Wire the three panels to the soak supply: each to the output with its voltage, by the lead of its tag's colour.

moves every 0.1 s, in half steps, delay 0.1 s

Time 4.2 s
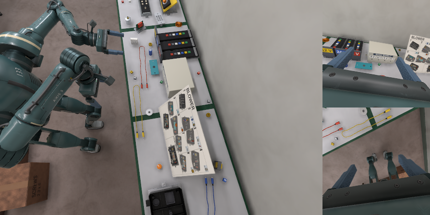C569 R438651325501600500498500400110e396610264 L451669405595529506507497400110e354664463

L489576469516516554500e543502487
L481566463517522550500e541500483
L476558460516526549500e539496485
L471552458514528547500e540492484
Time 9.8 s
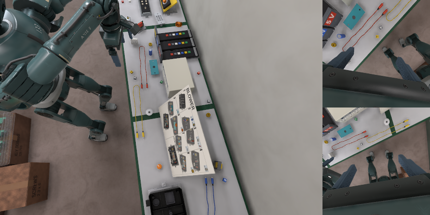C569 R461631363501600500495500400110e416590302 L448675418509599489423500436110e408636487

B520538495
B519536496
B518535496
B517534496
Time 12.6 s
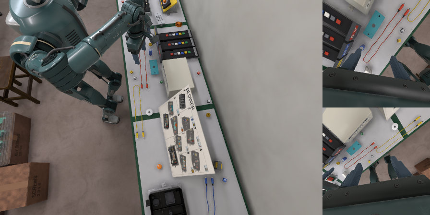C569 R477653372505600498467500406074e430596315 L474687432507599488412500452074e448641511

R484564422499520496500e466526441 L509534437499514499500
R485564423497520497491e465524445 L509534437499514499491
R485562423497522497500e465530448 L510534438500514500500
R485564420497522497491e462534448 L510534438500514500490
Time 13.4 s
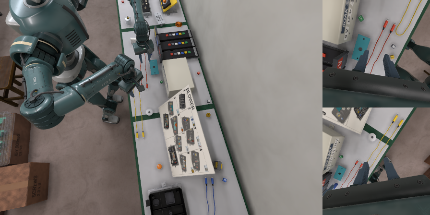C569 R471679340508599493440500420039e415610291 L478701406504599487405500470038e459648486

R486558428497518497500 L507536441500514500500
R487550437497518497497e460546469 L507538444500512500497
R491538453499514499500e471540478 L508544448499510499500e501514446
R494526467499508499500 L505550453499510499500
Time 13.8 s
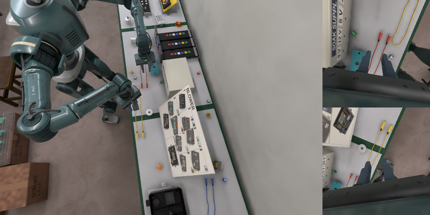C569 R467692325509599491429500429028e406621283 L480708393502599487402500480028e460652473

R499512484499504499500 L504550463500508500500
R499504496 L504544472500506500500
L503532480
L503520489499502499500
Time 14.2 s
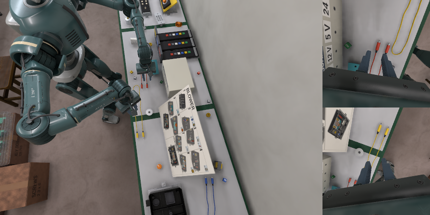C569 R466695320510599490426500432028e403624281 L481720384501599486401500486028e459657463

L500510494500502500500
hold
hold
hold
L500506500
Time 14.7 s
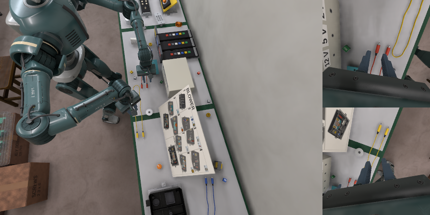C569 R466695320510599489426500432028e403624281 L481722383501599486401500487028e458658461

L497514500499502499500
L494526500
L494536500500504500500
L494542500
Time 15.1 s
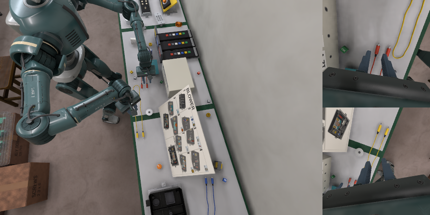C569 R466695320510599489426500432028e403624281 L480726383502599486401500488028e458660461

L496538498500502500500
L497532497
L500528494
L500522497
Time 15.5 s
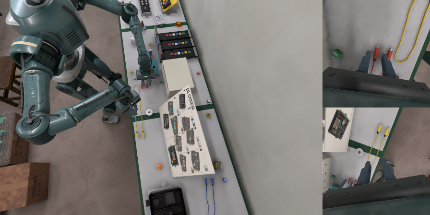C569 R466695320510599489426500432028e403624281 L480734382501599486401500490028e456664460

L500518500
L501512499
L501508499
L501506499500500500471
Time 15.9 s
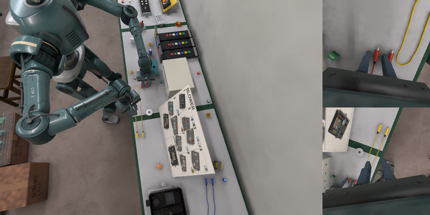C569 R466695320510599489426500432028e403624282 L480736382501599486401500490028e455666459

hold
hold
hold
hold
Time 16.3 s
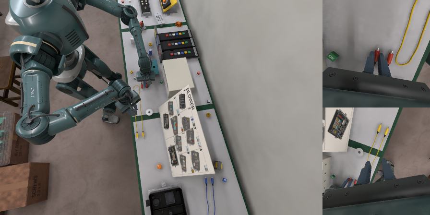C569 R466695320510599489426500432028e403624281 L480736382501599486401499490011e455666458

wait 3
L501500501
L501490501
R501500501 L501470501
R500500506500502500500 L500450503e512470513
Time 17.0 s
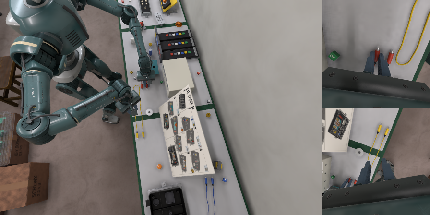C569 R467695320510599489426500432028e403624281 L480735382501599486401500490010e456666459

R500504514500504500500 L498434510e515462522
R498506524500508500500 L495424515e515460527
R498506535500510500500 L495416524500498500500
R499508545500512500500 L494410531
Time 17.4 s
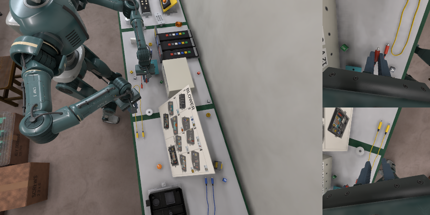C569 R466696324509599489423500436028e405624282 L479720384502599486401500490010e459658463

R499510551501514501500 L492408535500498500500
R499512554501516501500 L491410537501496501500
R500512558500518500500e550490532 L489412541
R501514565500520500500e556490538 L486418546
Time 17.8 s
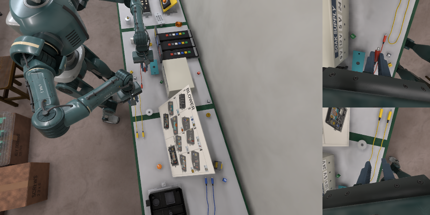C569 R466698335508599489417500445028e414623287 L477700392502599486401500487010e461649472

R504518576500522500500e564492550 L483428558
R505522584500524500500e571498560 L481438565e494466564
R505522592500528500500e572502570 L478442570
R506524594500528500500e569508575 L477444569
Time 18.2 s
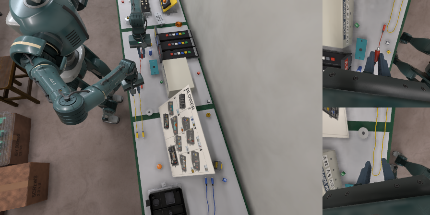C569 R468702350506599487410500457028e428621297 L474687403502599486401501487010e460641484

R506528591500526500500e563516578 L477450566
R506530585500524500500e553518574 L482456559
R505538572500520500500e544524566 L486468543
R504546560500516500500e534530556 L491480528
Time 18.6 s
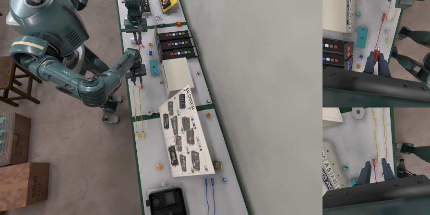C569 R469709372503599486402500478028e442624314 L469675419502599486401501487010e456636497

R503548544501512499500e524532543 L495490513
R502544531501508499500e516528532 L498496504500498500500
R501532518e511522523
R503520511500502500500e505512511
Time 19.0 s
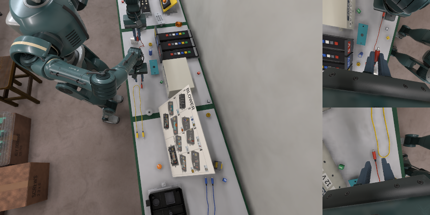C569 R470719381502599486401500486028e448630324 L468673422502599487401500487010e454635501

hold
hold
R500500500
hold
hold
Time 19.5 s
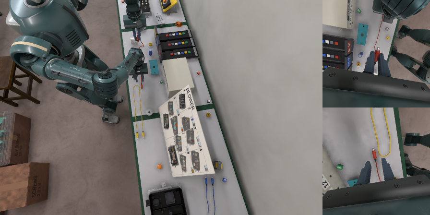C569 R470720382502599486401500487028e449632326 L468673422502599486401500486010e454635501

R501506499500502500500
R503516500
R506528497500504500500
R507538496501504501500
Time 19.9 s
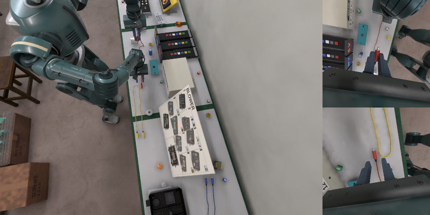C569 R471723382502599486401500488028e449633326 L468673422502599486401500486010e454635501

R509542495501504501500
R507542496501504499500
R504536496
R500530497
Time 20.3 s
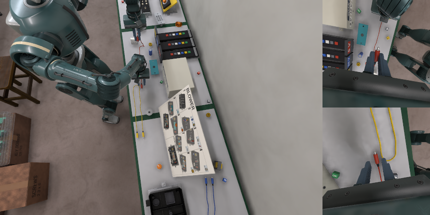C569 R472732380501599487400500491028e449639327 L468673422502599486401500486010e454635501

R500524497e503506509
R500518497e503506509
R501512499
R500508500
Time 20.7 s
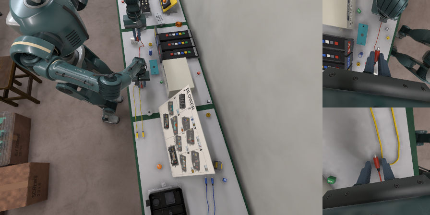C569 R473736380501599486400500491028e449641328 L468673422502599486401500486010e454635501

hold
R500508500500500500472
hold
hold
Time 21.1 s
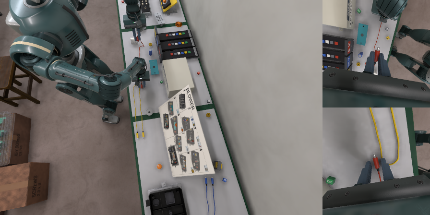C569 R472736380500599486400499491021e449642328 L468673422502599486401501487010e454635501

hold
hold
hold
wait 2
R507500499
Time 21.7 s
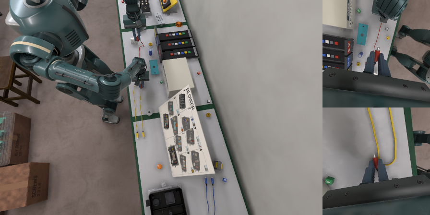C569 R472736380500599486400498491010e449642328 L468673422502599486401501486010e454635501

R506488500
R504470502 L501500501
R500448503500498500500 L500498506
R498428507500496500500 L498496516500496500500
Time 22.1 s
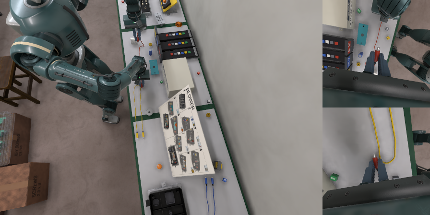C569 R473732380501599487400500491010e449640327 L468673422502599486401500486010e454635501

R498416516500492500500e499448499 L497496525500492500500
R497406523499488501500e498442504 L495494538500490500500
R495400527499486501500e497442508 L495494547499488501500
R495398530500484500500 L493492551499486501500
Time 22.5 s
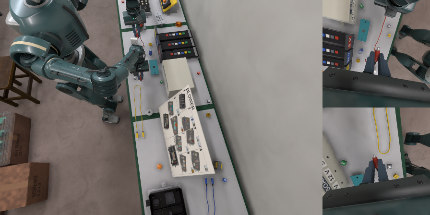C569 R472713384502599487401500484010e449630326 L467671428503599486402500481010e452635506

R498396530500484500500 L494492552500486500500
R496398528499484501500 L496492551500486500500
R495398530499484501500 L493492551501486501500
R496400528500484500500e490448515 L493492551501486501500
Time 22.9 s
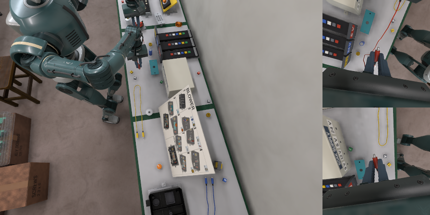C569 R471690390504599487404500472010e447618328 L466670439504599486405500470010e445635516

R497406525500482500500e488450517 L495492547500486500500
R498422516500478500500 L495494535500480500500
R500444503500474500500 L494496522500476500500
R499466487500470500500 L494496508501472501500
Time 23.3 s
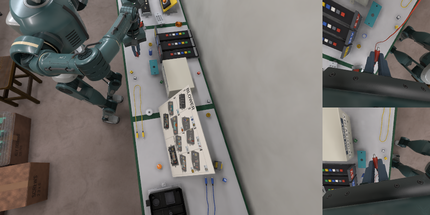C569 R470671395506599488409500458010e445608331 L465668448506599487409500458010e439635523

R499484476500466500500 L493498498501466501500
R502496470500464500500 L490500490500464500500
R501500469500464500500 L492500486500464500500e507486493
R501500469500464500500 L493500487500462500500e509488492
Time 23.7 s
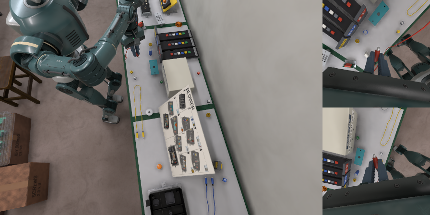C569 R470668390509599489423500436010e443608326 L463668448509599489423500436010e438634523

R499500467500462500500 L492500488500462500500e509492492
R499502467500462500500 L490500487500462500500
R501500469500462500500 L490498487500462500500
R501500469501462501500e481506463 L492500488499462501500
